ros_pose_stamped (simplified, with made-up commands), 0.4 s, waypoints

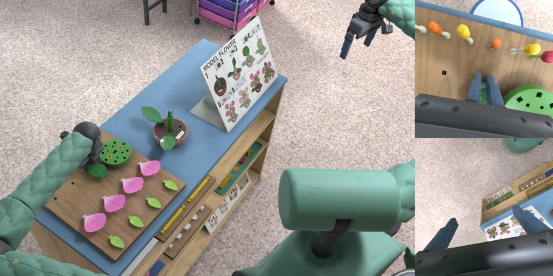R 493 -650 429, 0 0 -100, 0 100 0, 110. L 853 205 38, 21 6 -98, 30 -95 0, 12. Camera -77 450 1293, 48 -42 -77, -60 -80 5
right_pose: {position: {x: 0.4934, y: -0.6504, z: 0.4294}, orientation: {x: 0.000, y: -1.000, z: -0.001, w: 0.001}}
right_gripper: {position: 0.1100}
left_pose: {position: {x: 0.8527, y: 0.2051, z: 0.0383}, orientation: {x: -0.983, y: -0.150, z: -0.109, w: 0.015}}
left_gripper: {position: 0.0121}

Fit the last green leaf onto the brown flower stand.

right_pose: {position: {x: 0.4933, y: -0.6505, z: 0.4293}, orientation: {x: -0.001, y: -1.000, z: -0.001, w: 0.002}}
left_pose: {position: {x: 0.8530, y: 0.2050, z: 0.0480}, orientation: {x: -0.983, y: -0.150, z: -0.109, w: 0.014}}
left_gripper: {position: 0.0000}
